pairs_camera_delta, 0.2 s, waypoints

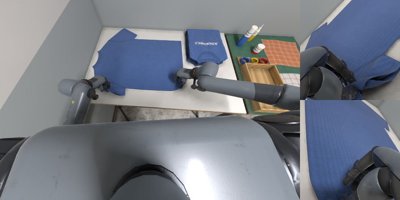R 193 -124 682, -1 35 94, -73 -64 24, 14, tips 15 32 123, 25 62 126, 6 61 125, -14 60 121. L -277 -72 635, 1 34 94, -33 89 -32, 0, tips 16 -45 121, 25 -58 124, 6 -58 123, -13 -54 121. Base. Head -3 69. Camera 630, 0 -36 -93

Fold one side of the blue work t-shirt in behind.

R: position x=+0 y=+2 z=-1 rotation rx=+0.0 ry=-0.9 rz=-0.9 grip=+7 thumb thumb_x=+1 thumb_y=-4 thumb_z=+0 index index_x=+0 index_y=+3 index_z=-1 middle middle_x=+0 middle_y=+5 middle_z=+0 ring ring_x=+0 ring_y=+5 ring_z=+0 | L: position x=+0 y=+0 z=+0 thumb thumb_x=+5 thumb_y=-26 thumb_z=-14 index index_x=-2 index_y=+19 index_z=-8 middle middle_x=+0 middle_y=+9 middle_z=-4 ring ring_x=+0 ring_y=-1 ring_z=+0 | base forward=+0 left=+0 turn_left=+0.0
